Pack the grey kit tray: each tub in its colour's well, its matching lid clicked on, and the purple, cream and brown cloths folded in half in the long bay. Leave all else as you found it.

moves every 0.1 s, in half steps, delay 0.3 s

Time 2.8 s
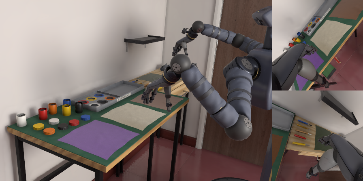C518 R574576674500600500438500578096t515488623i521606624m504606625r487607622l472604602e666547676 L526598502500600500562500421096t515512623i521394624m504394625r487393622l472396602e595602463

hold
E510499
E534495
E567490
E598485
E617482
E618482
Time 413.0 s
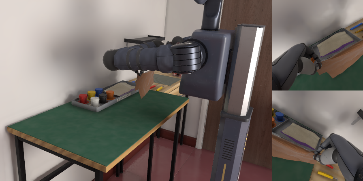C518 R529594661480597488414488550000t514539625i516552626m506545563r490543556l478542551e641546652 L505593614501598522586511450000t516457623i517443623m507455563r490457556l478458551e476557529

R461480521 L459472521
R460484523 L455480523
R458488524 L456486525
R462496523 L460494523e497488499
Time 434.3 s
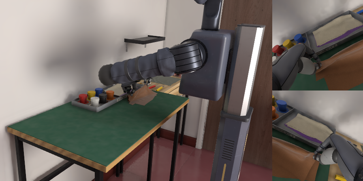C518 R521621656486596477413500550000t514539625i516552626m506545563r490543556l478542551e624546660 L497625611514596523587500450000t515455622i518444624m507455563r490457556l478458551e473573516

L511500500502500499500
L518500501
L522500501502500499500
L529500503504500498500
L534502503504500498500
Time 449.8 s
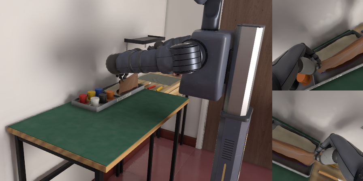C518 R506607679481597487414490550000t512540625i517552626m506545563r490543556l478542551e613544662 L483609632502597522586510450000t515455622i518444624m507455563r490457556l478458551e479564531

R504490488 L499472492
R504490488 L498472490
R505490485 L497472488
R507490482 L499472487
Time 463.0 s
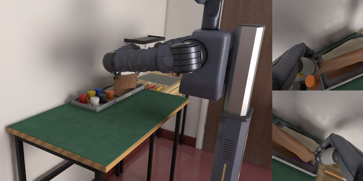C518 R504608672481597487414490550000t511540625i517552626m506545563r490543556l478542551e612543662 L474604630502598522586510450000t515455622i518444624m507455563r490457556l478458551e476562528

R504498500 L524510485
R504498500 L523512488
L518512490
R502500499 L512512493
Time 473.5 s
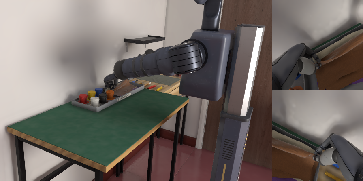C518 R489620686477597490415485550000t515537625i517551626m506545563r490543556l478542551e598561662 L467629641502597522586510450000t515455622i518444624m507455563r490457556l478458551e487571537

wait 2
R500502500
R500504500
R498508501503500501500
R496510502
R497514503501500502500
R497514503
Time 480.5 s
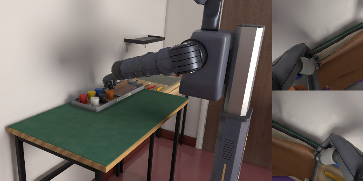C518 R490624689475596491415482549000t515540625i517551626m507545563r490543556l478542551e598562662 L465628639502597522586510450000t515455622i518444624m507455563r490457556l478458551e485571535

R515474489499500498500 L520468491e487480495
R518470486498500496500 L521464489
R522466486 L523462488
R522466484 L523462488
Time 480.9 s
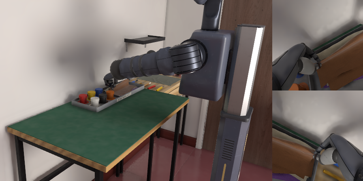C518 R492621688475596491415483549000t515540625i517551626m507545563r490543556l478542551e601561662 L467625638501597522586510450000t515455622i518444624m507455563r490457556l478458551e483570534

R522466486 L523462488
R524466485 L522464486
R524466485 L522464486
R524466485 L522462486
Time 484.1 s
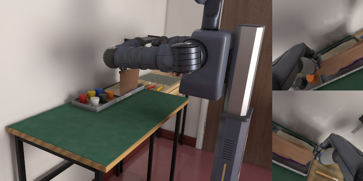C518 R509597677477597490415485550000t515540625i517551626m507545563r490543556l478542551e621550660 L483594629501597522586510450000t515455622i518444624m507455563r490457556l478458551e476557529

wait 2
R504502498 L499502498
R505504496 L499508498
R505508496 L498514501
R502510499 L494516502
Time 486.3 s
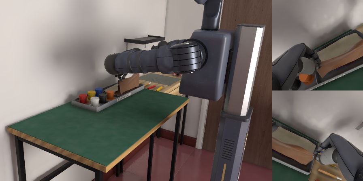C518 R510604677477597490415485550000t515540625i517551626m507545563r490543556l478542551e622551660 L482609630501597523586510450000t515455622i518444624m507455563r490457556l478458551e478564529

hold
hold
hold
hold
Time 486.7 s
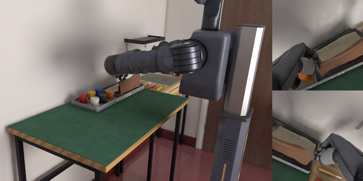C518 R511604677477597490415485550000t515540625i517551626m507545563r490543556l478542551e622551660 L482610629501597522586510450000t515455622i518444624m507455563r490457556l478458551e478564529

hold
hold
R500504500 L500502500
R500508500
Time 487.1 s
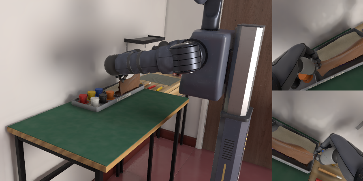C518 R511604677477597490415485550000t515540625i517551626m507545563r490543556l478542551e622551660 L482610629501597522586510450000t515455622i518444624m507455563r490457556l478458551e478564529

R498512501 L496504500
R493514503 L493506503
R488516507 L489510505
R482516510 L488512507
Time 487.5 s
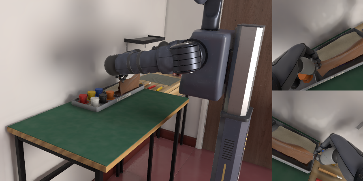C518 R511605677477597490414485550000t515540625i517551626m507545563r490543556l478542551e622551660 L482610629501597522586510450000t515455622i518444624m507455563r490457556l478458551e478565529

R481514512 L486512508
R479512511 L484510509
R479512511 L482510510
R479514511 L482512508
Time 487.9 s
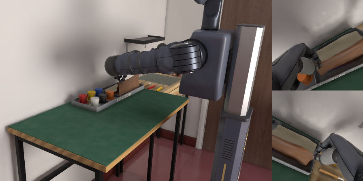C518 R508609678477597490414485550000t515540625i517551626m507545563r490543556l478542551e619553661 L480612630502597522586510450000t515455622i518444624m507455563r490457556l478458551e478566529

R481514512 L482514508
R480516510 L484514509
R480516510 L484514509
R483516511 L485514511
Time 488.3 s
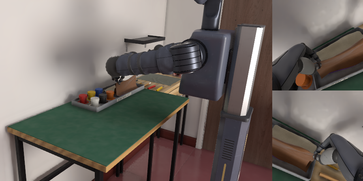C518 R503612681477597490414485549000t515540625i517551626m507545563r490543556l478542551e614555661 L477615632502597522586510450000t515455622i518444624m507455563r490457556l478458551e479567530

R483516511 L485514511
R483518511 L484514509
R483518511 L482516510e506498508
R482518510e477504501 L484516509
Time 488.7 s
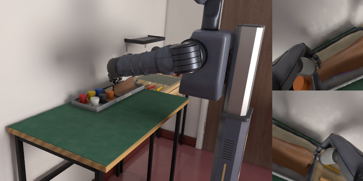C518 R499615683477597490414485549000t515540625i517551626m507545563r490543556l478542551e609557662 L473618635502598522586510450000t515455622i518444624m507455563r490457556l478458551e481568531

R486516508 L486514508
R490512506 L490514506
R493512505 L493510505
R494508502 L496506502
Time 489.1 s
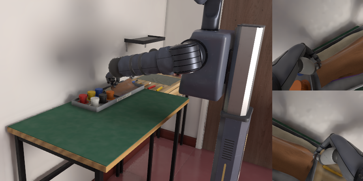C518 R496619686477597490414485549000t515540625i517551626m507545563r490543556l478542551e604559662 L470622637502597522586510450000t515455622i518444624m507455563r490457556l478458551e482568533

R497504503 L498502501
hold
hold
hold
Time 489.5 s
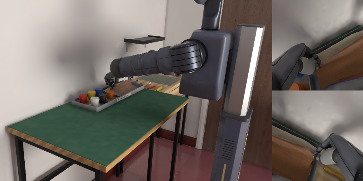C518 R494622687477597490414485550000t515540625i517551626m507545563r490543556l478542551e602560662 L468624638502597522586510450000t515455622i518444624m507455563r490457556l478458551e483569534

R500500500 L498502501
R498502501 L496504502
R496506502 L495506504
R496508502 L495508504
R495512504 L493510505
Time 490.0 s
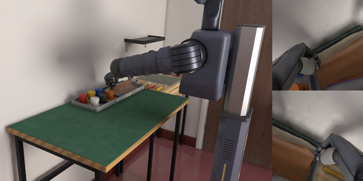C518 R494622687477597490414485550000t515540625i517551626m507545563r490543556l478542551e601560662 L467624638501597522586510450000t515455622i518444624m507455563r490457556l478458551e484569534

R493512505 L492512506
R495512504 L492510508
R498510505 L493508505
R499508503 L497506503
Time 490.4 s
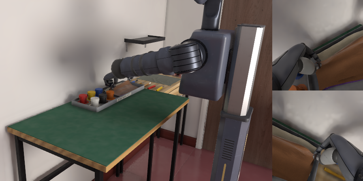C518 R493624688477597490415485550000t515540625i517551626m507545563r490543556l478542551e600561662 L466626639502598522586510450000t515455622i518444624m507455563r490457556l478458551e485570536

R498506501 L499504503
L498502501
hold
hold
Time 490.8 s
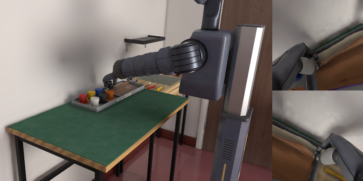C518 R492626689477597490414485550000t515540625i517551626m507545563r490543556l478542551e598562661 L465628640502597522586510450000t515455622i518444624m507455563r490457556l478458551e487570537

R502494499 L502496499
R504490498 L503490497
R505484496 L503484497
R506480493 L504480494
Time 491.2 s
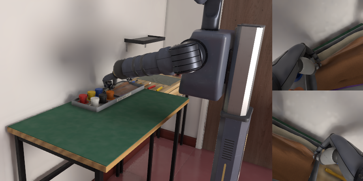C518 R492627689477597490414485550000t515540625i517551626m507545563r490543556l478542551e598563661 L465628641502597522586510450000t515455622i518444624m507455563r490457556l478458551e487571537

R508474494 L506476493
R510470494 L506472493
R511468491 L508470494
R511470491 L507470495
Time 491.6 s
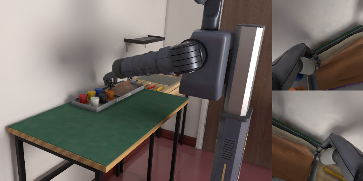C518 R493623688477597490415485550000t515540625i517551626m507545563r490543556l478542551e600561662 L466625640501597522586510450000t515455622i518444624m507455563r490457556l478458551e485570536

R511470491 L507470495
R513470490 L505470496e490480496
R513470490 L504470494
R512472488 L504470494
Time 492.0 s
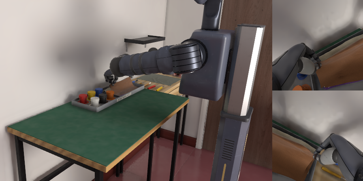C518 R495616686477597490415484550000t515540625i517551626m507545563r490543556l478542551e604559662 L467619639501597522586510450000t515455622i518444624m507455563r490457556l478458551e483567535

R514472488 L507472495
R513472490 L505472496
R512474493 L503474497
R510480492 L503478497
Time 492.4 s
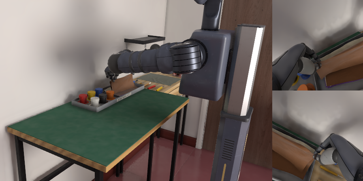C518 R499609684477597490415484550000t515540625i517551626m507545563r490543556l478542551e609555662 L469611637501597522586510450000t515455622i518444624m507455563r490457556l478458551e481563533

R508484492 L504484498
R505490496 L502490499
R503494497
L500498500
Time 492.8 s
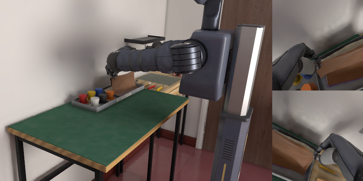C518 R501605682477597490415484550000t515540625i517551626m507545563r490543556l478542551e612554662 L469607637501597522586510450000t515455622i518444624m507455563r490457556l478458551e480561533

R500500500
hold
hold
hold
hold
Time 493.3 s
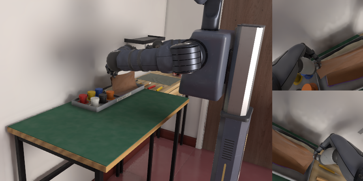C518 R501604682477597490415485550000t515540625i517551626m507545563r490543556l478542551e612553662 L469606637501597522586510450000t515455622i518444624m507455563r490457556l478458551e480561533

R502500499 L501502497
R503500497 L505504496
R507502495 L507506495
R510502494 L508508494
R512502493 L510512494
R512502493 L514512492
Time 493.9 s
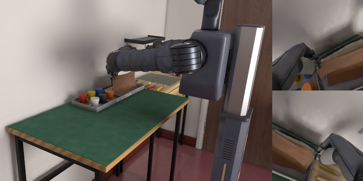C518 R502604681477597490414485550000t515540625i517551626m507545563r490543556l478542551e613553662 L470607636501597522586510450000t515455622i518444624m507455563r490457556l478458551e480561533

R512502493 L516510491
R512500493 L515506489
R511500495 L518504490e496498495
R511500495 L518504490
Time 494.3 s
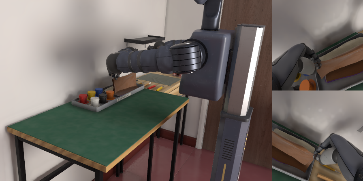C518 R504605680477597490415485550000t515540625i517551626m507545563r490543556l478542551e615553661 L473609635501597522586510450000t515455622i518444624m507455563r490457556l478458551e479563532

R510500494 L516504491
R508498494 L512504493
R506498498 L508502494
R504500498 L505502496
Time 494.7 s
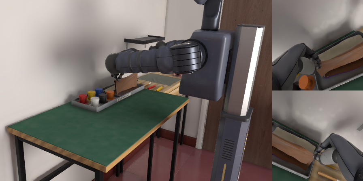C518 R507605679477597490415485550000t515540625i517551626m507545563r490543556l478542551e618553661 L476610633501597522586510450000t515455622i518444624m507455563r490457556l478458551e478563530

L504502498
hold
hold
hold
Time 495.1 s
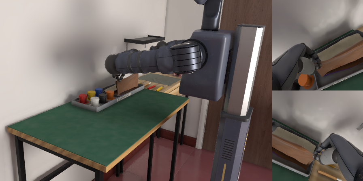C518 R508605678477597490415485550000t515541625i517551626m507545563r490543556l478542551e619552661 L478611632501597522586510450000t515455622i518444624m507455563r490457556l478458551e478564530

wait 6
R504502498
R507504495 L500502500
R508508494 L500504500
R507512497 L498506501
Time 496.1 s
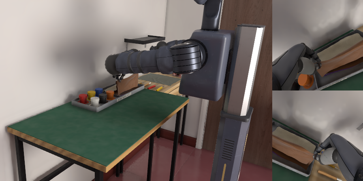C518 R508605678477597490415485550000t515541625i517551626m507545563r490543556l478542551e619552661 L478611632502597522586510450000t515455622i518444624m507455563r490457556l478458551e478564530

R497516503 L494508502
R487518510 L491512504
R479516513 L490514506
R478514514 L488512507
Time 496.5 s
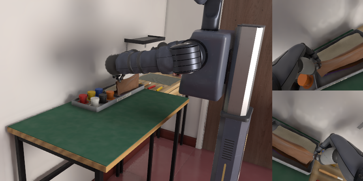C518 R509607677477597490414485549000t515541625i517551626m507545563r490543556l478542551e620552660 L478611632501597522586510450000t515455622i518444624m507455563r490457556l478458551e479564530

R478514514 L488510507
R479514513 L486512508
R481516512 L484514509
R481518512 L484516509
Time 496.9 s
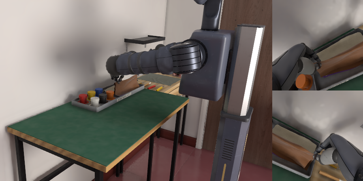C518 R505610680477597490414485550000t515541625i517551626m507545563r490543556l478542551e616554661 L476614634502597522586510450000t515455622i518444624m507455563r490457556l478458551e479566531

R480518510e473506503 L482516510
R481518512e473504503 L482516510
R481518512 L483516511
R481520512 L485516511
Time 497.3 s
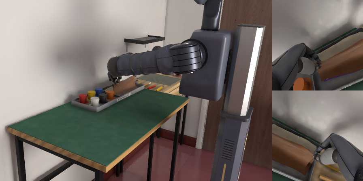C518 R501615683477597490414485549000t515541625i517551626m507545563r490543556l478542551e609557662 L472618636502597522586510450000t515455622i518444624m507455563r490457556l478458551e481567532

R482520510 L484516509
R483520511 L484518509
R485522511 L485520511
R484522509 L487520510
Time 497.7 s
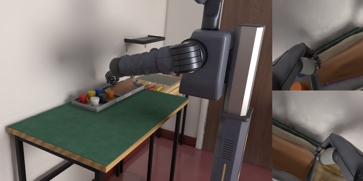C518 R497618685477597490414485549000t515541625i517551626m507545563r490543556l478542551e605558662 L469621638502598522586510450000t515455622i518444624m507455563r490457556l478458551e483568534

R488520507 L490518506
R492516506 L493514505
R495512504 L494510502
R497510503 L496508502
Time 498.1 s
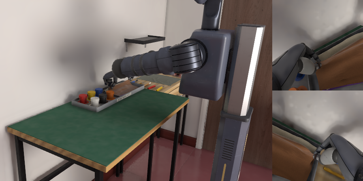C518 R493624688477597490414485549000t515541625i517551626m507545563r490543556l478542551e600561662 L465626640502598522586510450000t515455622i518444624m507455563r490457556l478458551e486570537

hold
L498502501
hold
hold
